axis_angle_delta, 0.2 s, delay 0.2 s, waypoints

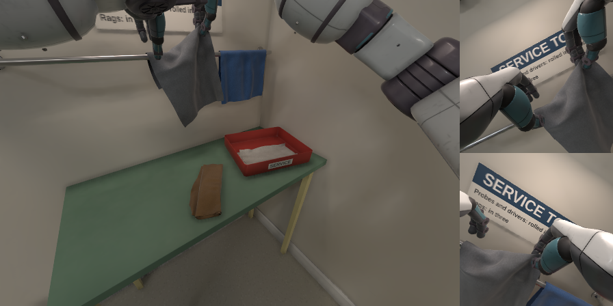R 949 -141 474, 46 21 -86, 83 26 50, 1, tips 22 51 152, 30 71 153, 6 73 154. L 883 14 433, 65 7 -76, -73 -23 -65, 46, tips 21 -25 153, 30 -91 155, 6 -91 154. Base. Head -17 33. Camera 266 -26 437, 80 -25 -54, -29 -96 0

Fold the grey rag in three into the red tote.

right position: 0.0 0.0 0.0; gripper: 0.1; thumb: 0.0 0.0 0.0; index: 0.0 0.0 0.0; middle: 0.0 0.0 0.0
left position: 0.2 -0.1 -0.2; rotation: -0.36 0.93 0.05 0.7; gripper: 4.6; thumb: 0.0 -0.1 0.0; index: 0.0 0.0 0.0; middle: 0.0 0.0 0.0
base: -0.1 0.0 0.0
head: -0.1 -0.4
